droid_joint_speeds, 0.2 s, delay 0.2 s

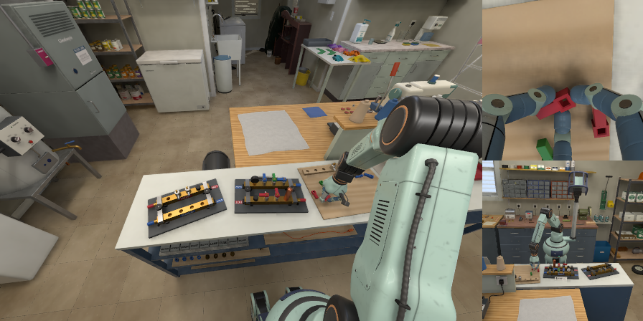R joints 30 37 106 7 30 -90, 401 -247 23, 0 -1 -100, 57 82 -1, 18, tips 0 -17 147, 15 9 146, -15 9 147. Torso joints 284. Base. Head -6 47. Camera 51 202 715, 68 -7 -73, -11 -99 0

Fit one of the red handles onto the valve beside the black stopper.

[0.02, -0.25, 0.02, -0.04, 0.23, 0.03, 0.98, 0.000, -0.013, 0.002, 0.011, 0.007, 0.009, -0.012, 0.003, 0.004, 0.000, 0.000, 0.000, 0.00, 0.00, 0.00]
